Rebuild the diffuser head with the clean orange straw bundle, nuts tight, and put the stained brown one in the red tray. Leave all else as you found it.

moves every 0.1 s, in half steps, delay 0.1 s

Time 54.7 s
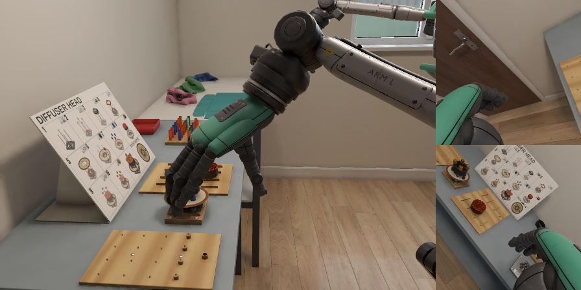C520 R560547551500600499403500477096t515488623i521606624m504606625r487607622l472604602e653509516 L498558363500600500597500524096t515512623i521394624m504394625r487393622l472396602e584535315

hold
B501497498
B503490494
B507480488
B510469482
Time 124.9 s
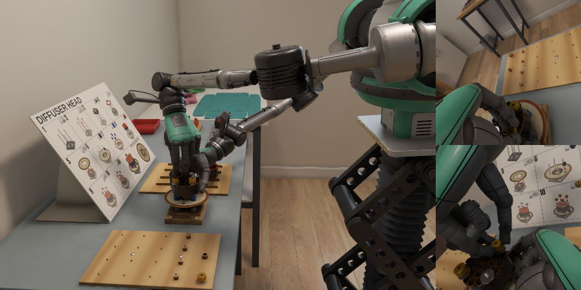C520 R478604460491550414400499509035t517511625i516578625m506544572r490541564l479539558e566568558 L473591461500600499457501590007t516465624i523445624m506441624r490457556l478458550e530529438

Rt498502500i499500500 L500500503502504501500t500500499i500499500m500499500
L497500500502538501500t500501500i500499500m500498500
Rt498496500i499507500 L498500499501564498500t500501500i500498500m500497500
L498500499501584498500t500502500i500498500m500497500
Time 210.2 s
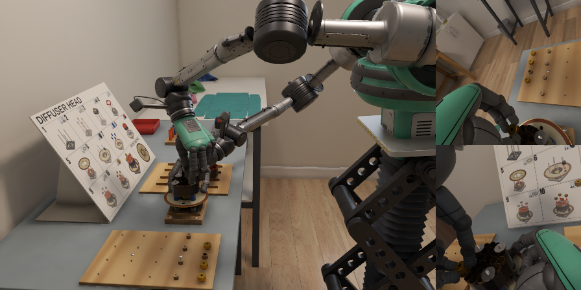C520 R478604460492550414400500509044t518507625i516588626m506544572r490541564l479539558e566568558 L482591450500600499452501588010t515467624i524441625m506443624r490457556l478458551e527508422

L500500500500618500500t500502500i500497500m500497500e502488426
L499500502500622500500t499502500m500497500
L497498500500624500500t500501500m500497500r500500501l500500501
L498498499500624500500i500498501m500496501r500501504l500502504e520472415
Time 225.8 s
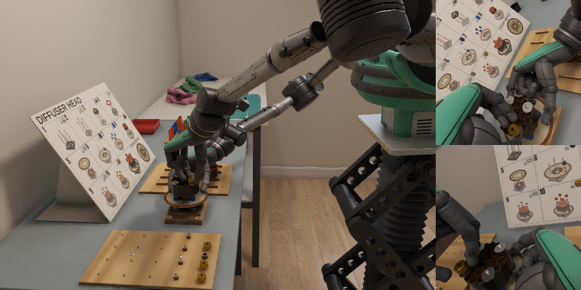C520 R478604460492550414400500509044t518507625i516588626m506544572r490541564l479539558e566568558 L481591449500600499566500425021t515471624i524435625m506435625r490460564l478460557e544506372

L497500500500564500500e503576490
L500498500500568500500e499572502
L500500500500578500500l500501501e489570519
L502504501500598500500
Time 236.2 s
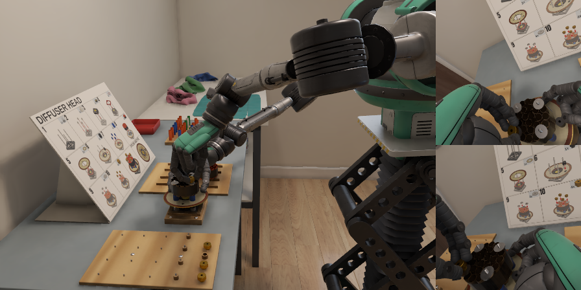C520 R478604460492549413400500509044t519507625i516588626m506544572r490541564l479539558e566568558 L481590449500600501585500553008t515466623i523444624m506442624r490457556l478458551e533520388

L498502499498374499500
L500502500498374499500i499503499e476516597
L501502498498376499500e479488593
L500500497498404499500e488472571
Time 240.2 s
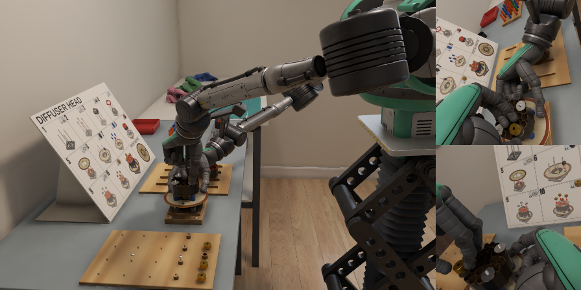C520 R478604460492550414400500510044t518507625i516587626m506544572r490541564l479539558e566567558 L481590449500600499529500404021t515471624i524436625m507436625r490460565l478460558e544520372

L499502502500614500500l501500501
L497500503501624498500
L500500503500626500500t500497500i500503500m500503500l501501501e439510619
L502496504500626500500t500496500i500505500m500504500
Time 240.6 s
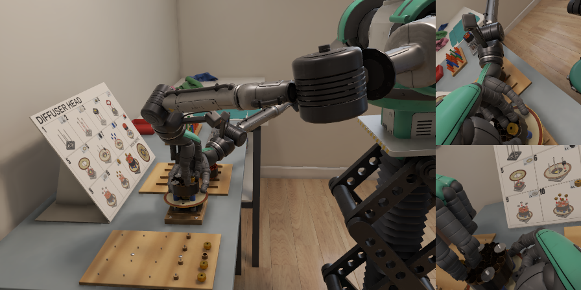C520 R478604460492550414400500509044t518506625i516587626m506544572r490541564l479539558e566568558 L481591449500600500451500413021t515471624i524436625m507436625r490460566l479460559e533527390

L502496501499612502500t500496500m500504500
L500496500497568500500t500496500i500504500m500504500
L498498499t501500500i499500500m499500500
Lt501495498i499501499m500501499r500500499l500500499
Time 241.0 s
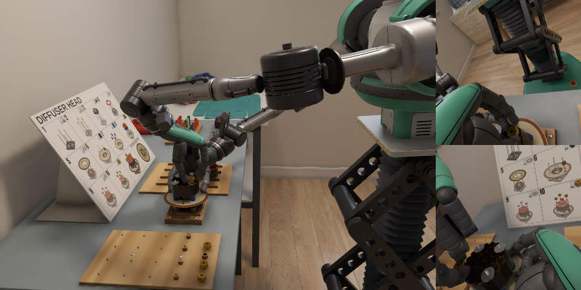C520 R478604460492550414400500509044t518506625i516587626m506544572r490541564l479539558e566568558 L482590450500600501410501457013t515468624i524441625m507440625r490460566l479461559e529527404

Lt501491497i499503498m500503498r500500497l500500498
L497500500499486502500t501487496i499505498m500505498l501500497
L496500499499442502500t500492498i500503500m500503499r500500497l501499497e513496441
L497502497500398500500r500500497
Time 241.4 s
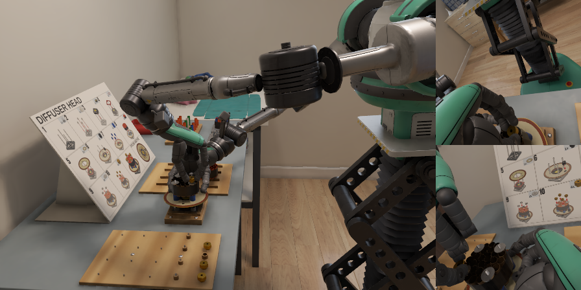C520 R478604460492550414400500509044t518506625i516587626m506544572r490541564l479539558e566568558 L481590449500600500413500451009t516465623i523442624m506441624r490460563l479461557e529527401

L498500496500378500500i499504499m500503499l501499498e546494377
L497500497502376501500t501493498i499505498m499505498r500500497l500500498
L497500497502380501500t502491497i499505498l500500498e559482396
L496500499502386501500i499506498r500499497l500500498e550468419
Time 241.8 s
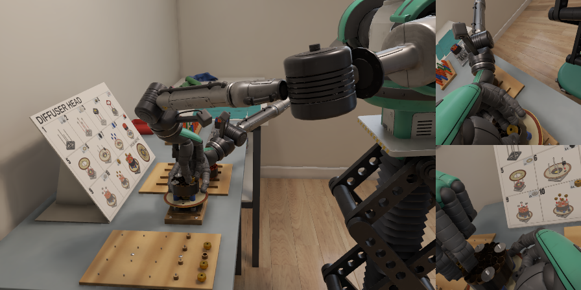C520 R478604460492550414400500510044t518507625i516588626m506544572r490541564l479539558e566568558 L481590449500600499468499405008t515464623i523442625m506440625r490460561l479460555e537526383

L496498499502402501500m500505498l500499498
L496500499503416503500r500499498l500499498e527460462
L497500497500426503500t500491497r500499498
L497500497500430500500l500499499
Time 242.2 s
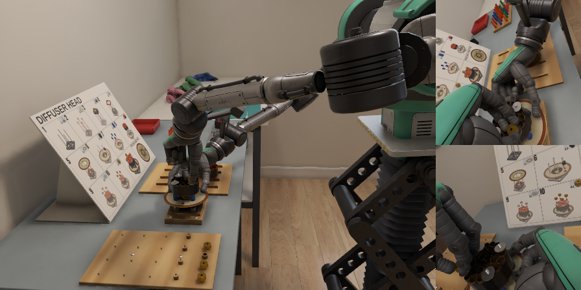C520 R478604460492550414400500509044t518507625i516588626m506544572r490541564l479539558e566568558 L481590449501600499538499407008t516464623i524442625m506441624r490459558l478459552e545519370

L496500499500432500500r500499499l500499499e503470500
L497500497500432500500
L497500497499432502500
L498504499500420500500t500491497r500498499
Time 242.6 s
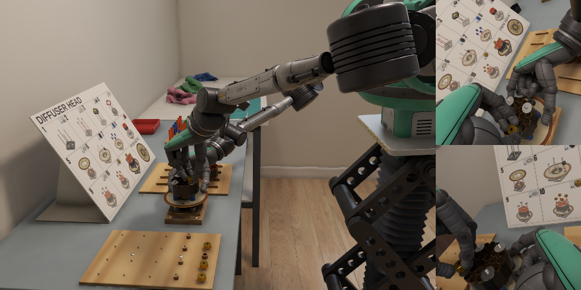C520 R478604460492550414400500509044t519507625i516588626m506544572r490541564l479539558e566567558 L481590449501600500581499441007t516464623i524442625m506441624r490458556l478458551e546513369

L496500499499406502500t500493498m500503499e473510532
L493500499499394502500t500491497m500504498
L494500500499384502500e449512570
L496502499500376500500t500489497i498506498m500504499
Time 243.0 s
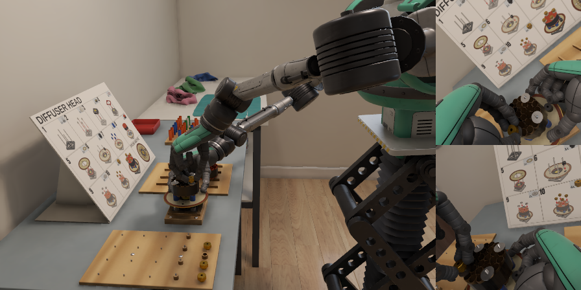C520 R478604460492550414400500509044t518507625i516588626m506544572r490541564l479539558e566567558 L481590449500600500600500494008t516465624i524443625m506442624r490457556l478458551e541515374

L497502497498374499500e450520594
L497500497498374499500
L498500499498374499500t500487496e466528599
L500502500498374499500
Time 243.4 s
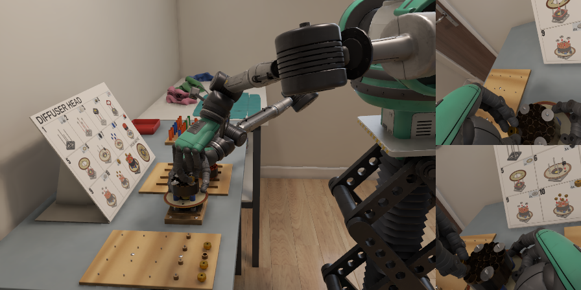C520 R478604460492550414400500509044t519507625i516588626m506544572r490541564l479539558e566568558 L481590449499600501559500581008t515466624i523444624m506443624r490457556l478458551e530521397

L501502498498374499500e481506591
L501504498498392499500e487480578
L500500497500432500500
L500500497501466498500e496488523
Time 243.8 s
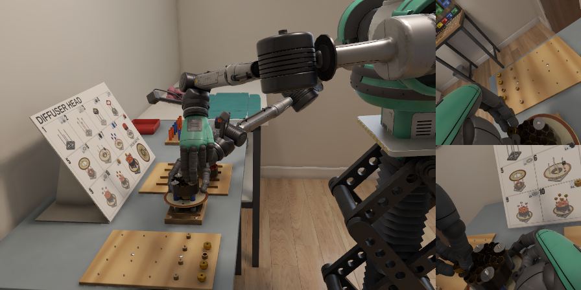C520 R478604460492550414400500509044t518506625i516587626m506544572r490541564l479539558e566568558 L481590449499600499483501599008t515466624i523444624m506442624r490457556l478458551e527521412

L500502497501480498500
L498502499501480498500e500492513
L500502500501480498500
L500500500501482498500e501494508
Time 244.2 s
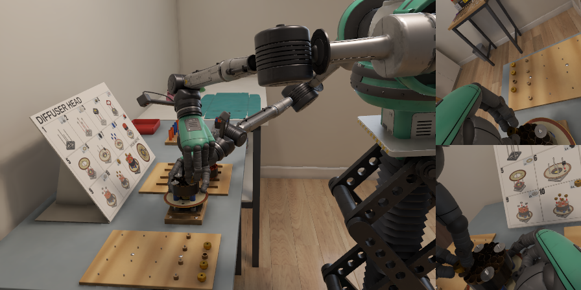C520 R478604460492550414400500509044t518507625i516587626m506544572r490541564l479539558e566568558 L481590449499600499468501595008t514466624i523444624m506442625r490457556l478458551e526520415

L500502497501482498500e499492510
L500502497503482500500
L498500499503480500500
L498500499501480498500t503487496
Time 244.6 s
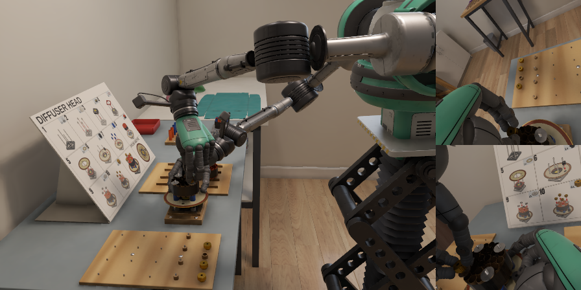C520 R478604460492550414400500509044t518507625i516587626m506544572r490541564l479539558e566568558 L481590449499600499456500590008t514466624i523444624m506442625r490457556l478458551e526519416

L502502501503482497500e500498513
L506506505503486497500e500460528
L500502500503484500500e502428544
L495498496502486501500
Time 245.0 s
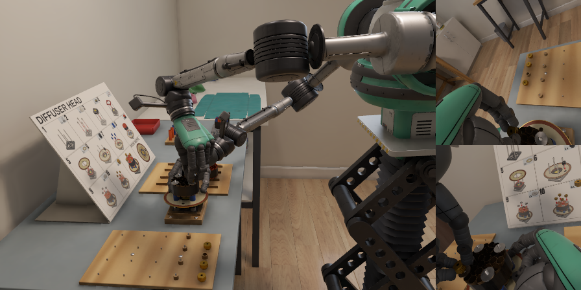C520 R478604460492550414400500509044t518506625i516587626m506544572r490541564l479539558e566568558 L482591450500600499446501584008t516466624i523443625m506443624r490457556l478458551e526512422

L495496496
L498494496
L500490497
L498488499
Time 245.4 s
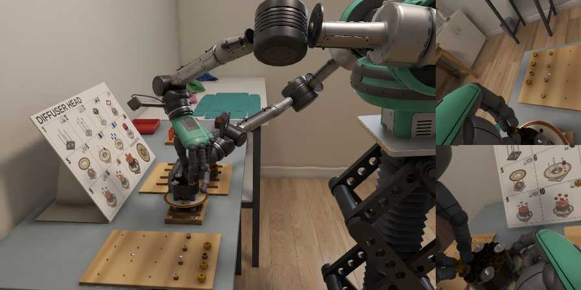C520 R478604460492550414400500509044t518507625i516588626m506544572r490541564l479539558e566568558 L481589449500600499441500581007t516465624i523443625m506442625r490457556l478458551e527510423

L499486502t500489496
L499484502
L500486500
L498492499
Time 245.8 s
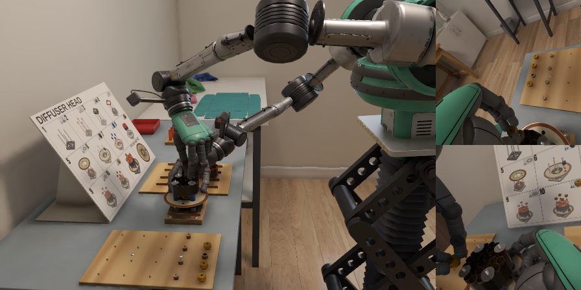C520 R478604460492550414400500509044t518507625i516587626m506544572r490541564l479539558e566568558 L481587449500600500442500581007t516465624i523443625m506442625r490457556l478458551e527509422

hold
hold
hold
hold
L503492490500524500500
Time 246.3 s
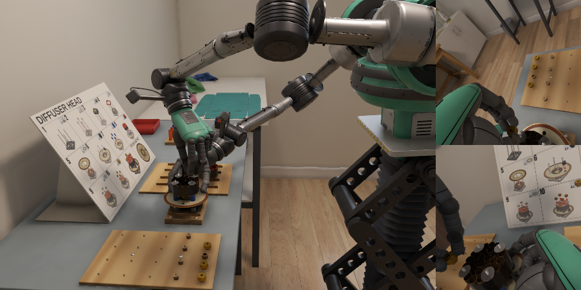C520 R478604460492550414400500509044t518507625i516587626m506544572r490541564l479539558e566568558 L481586449500600500442500581007t515465623i523443625m506441625r490457556l478458551e527508422

L507486480500552500500m500506497
L511488468500578500500e509458434
L515498460498596499500e515458421
L516502456500606497500e519466409
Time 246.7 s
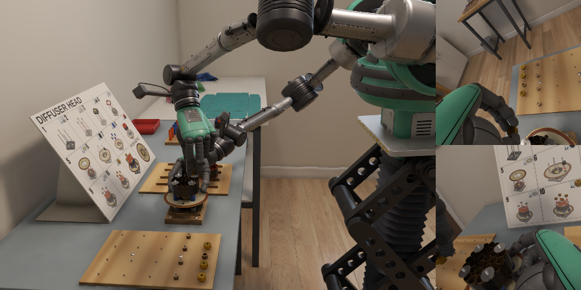C520 R478604460492550414400500509044t518507625i516587626m506544572r490541564l479539558e566567558 L483584444500600500479500598007t515465623i523443625m506442625r490457556l478458551e528500410

L518504457500610497500e528482390
L519504459501610498500e536510373
L516500459500608500500e551518365
L519512456500608500500e566538362
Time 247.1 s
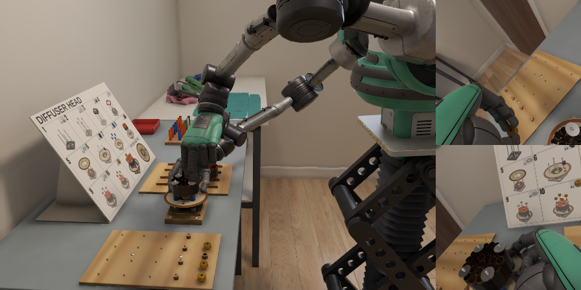C520 R478604460492550414400500509044t518506625i516587626m506544572r490541564l479539558e566568558 L486584436500600500554500584007t515465624i523443625m506442625r490457556l478458551e536500386

Re503500500 L518514457500608500500e588550362
L518524457502608501500e604556371
L514538459502604501500e605562397
L511562468500580500500
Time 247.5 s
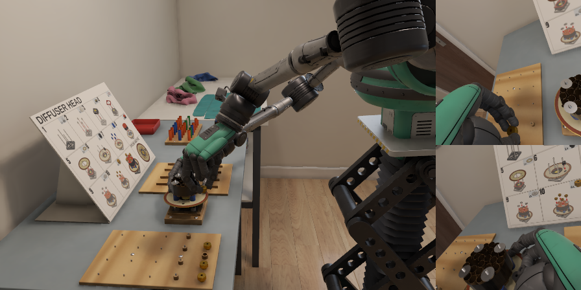C520 R478604460492550414400500509044t518507625i516588626m506544572r490541564l479539558e566568558 L490588427500600500597500523007t515465624i523443625m506442625r490457556l478458551e556511361

L507576477500550500500
L503586490501524498500e507540495
L500578497e492540506
L498560499e485526511
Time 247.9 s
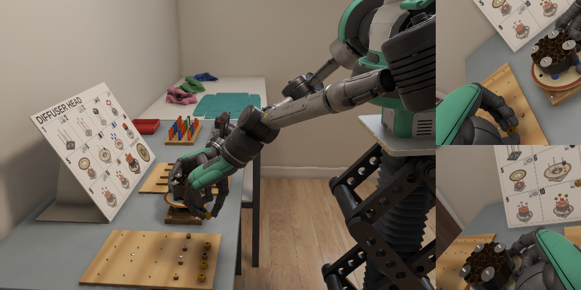C520 R478604460492550414400500509044t518507625i516588626m506544572r490541564l479539558e566568558 L491601423500600499600500490007t515465624i523443625m506442625r490457556l478458551e560516357

L498538499
L500526500
L500520500t500492498i500505498m500504498
L500512500t500497499i500502499m500501499
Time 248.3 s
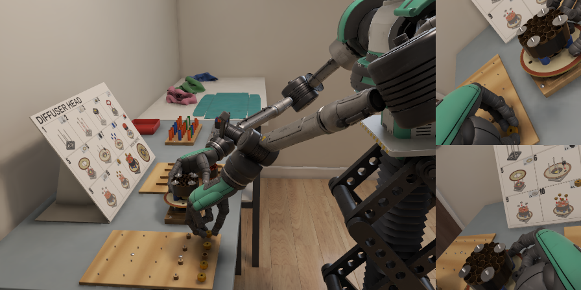C520 R478604460492550414400500509044t518507625i516588626m506544572r490541564l479539558e566568558 L491611423500600500600500490007t515465624i523443625m506442625r490457556l478458551e558520359

Lt500501500i500499500m500499500
Lt500501500i499498500
L498500499t500501500i499497500m500498500
Lt500502500i500497500m500497500
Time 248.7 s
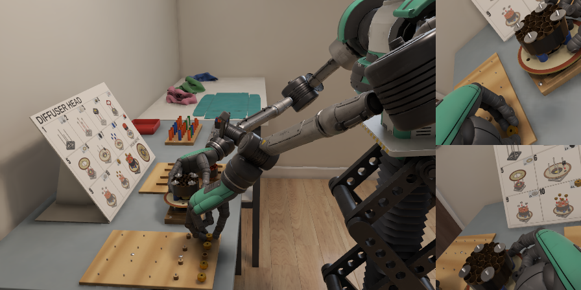C520 R478604460492550414400500509044t518507625i516588626m506544572r490541564l479539558e566568558 L491612423500600500600500491011t515467624i523442625m506441625r490457556l478458551e557521359

Lt500505500i500493500m500494500r500501501l500501501
Lt500506500m500494500r500501502
Li501495501m500496501r500502506l501502505
Lr500501504l501501503
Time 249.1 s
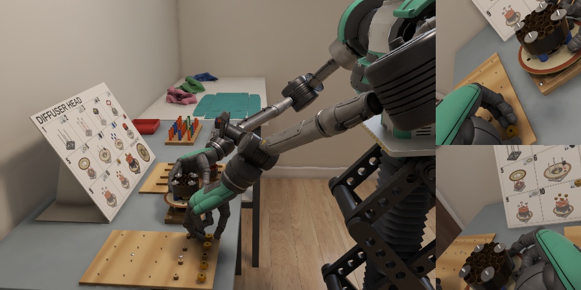C520 R478604460492550414400500509044t518507625i516588626m506544572r490541564l479539558e566568558 L491612423500600500600500491022t515472624i523435625m506434625r490458557l478459552e557521359

Lr500502507l501501506
hold
Lr500501505l500501504
Ll500500502
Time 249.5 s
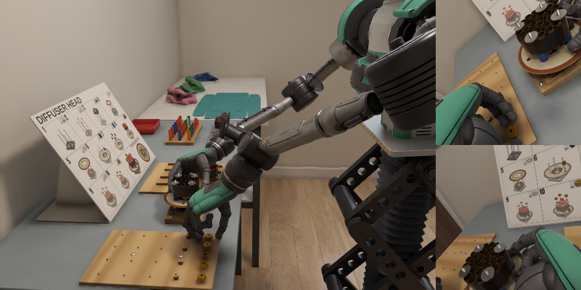C520 R478604460492550414400500509044t518507625i516588626m506544572r490541564l479539558e566568558 L491612423500600500600500491025t515473624i524434626m506434625r490460564l479460557e557521359

hold
L500496500l500500501
L500482500
L498464499
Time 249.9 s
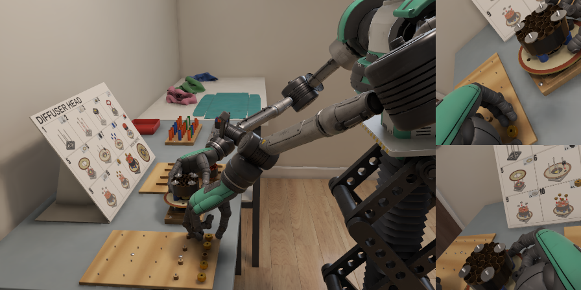C520 R478604460492550414400500509044t518507625i516587626m506544572r490541564l479539558e566568558 L491611423500600500600500491025t515473624i524434626m506434625r490460566l478461560e558521359

L499448502
L499442502
L500448500500500500500
L498460499
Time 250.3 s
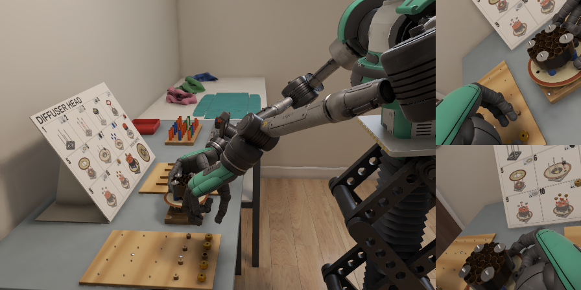C520 R478604460492550414400500509044t518507625i516588626m506544572r490541564l479539558e566568558 L491600423500600500600500491025t515473624i524434626m506434625r490460566l478461560e561518357

L498478499
hold
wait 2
Lt500501501i500497501
Lt500509502i499488502m499508494
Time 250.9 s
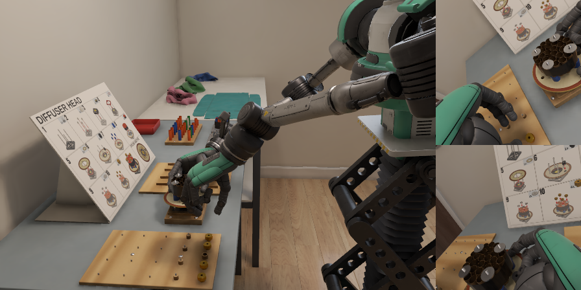C520 R478604460492550414400500509044t518507625i516588626m506544572r490541564l479539558e566568558 L491597423500600500600500491025t515473624i524434626m506434625r490460566l478461560e562517356

Lt500523502i497474501m499521476
Lt500532499i493467498m500522460
Lt501530497i493472496m501514459
Li494485497m501503476
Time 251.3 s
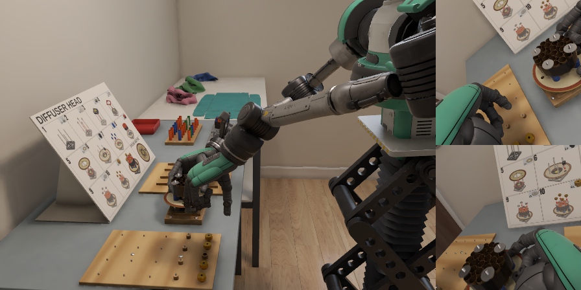C520 R478604460492550414400500509044t518507625i516588626m506544572r490541564l479539558e566568558 L491597423500600500600500491060t515503625i518400625m506457587r490460566l478461560e562517356

Lt500509498m500501490
Lm500500495
Li500499500
L499496502t500492502i500502501m500499497
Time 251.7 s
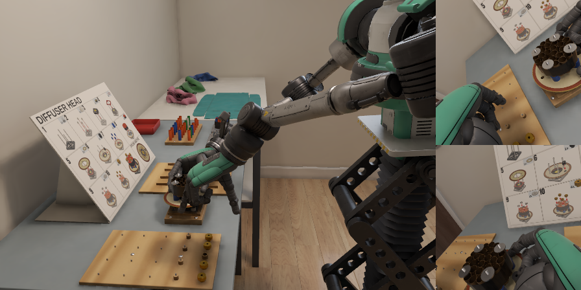C520 R478604460492550414400500509044t518507625i516588626m506544572r490541564l479539558e566568558 L491597423500600500600500491071t515512623i515396624m506457575r490460566l478461560e562517356

L497474510t500486502i500508501
L492452525500504500500t501485500i500511501e489478507
L485450552500522500500t500488496i500511500
L477462580500540500500t500490490
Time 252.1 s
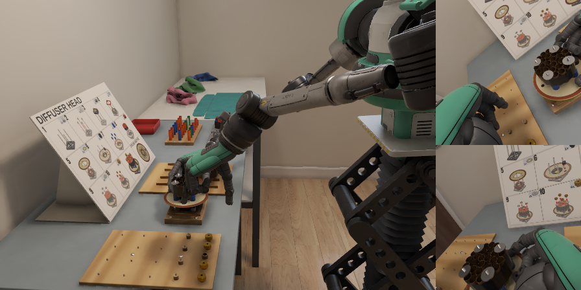C520 R478604460492550414400500509044t518507625i516588626m506544572r490541564l479539558e566568558 L490590428500600500599500485049t515496624i515408626m506456574r490460566l478461560e560514358

L474480596500554500500t501488483i500507491
L473492600500560500500i500511483
L474498599502560501500t501489491i501511483e441484558
L476500590502556501500t500489497i501510490
